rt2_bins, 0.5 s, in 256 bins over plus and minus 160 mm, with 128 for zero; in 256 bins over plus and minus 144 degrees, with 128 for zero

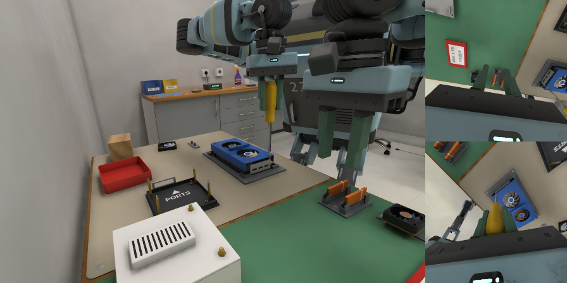R 421 -19 181, 1 1 -100, 70 -71 0, 27. L 578 176 145, 0 -1 -100, -35 -94 1, 33. Base. Camera 912 239 274, -69 -65 -32, -67 74 -6

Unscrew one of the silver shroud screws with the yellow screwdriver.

0 128 128 128 128 128 78 255 128 128 128 128 128 128 178 128 128 128
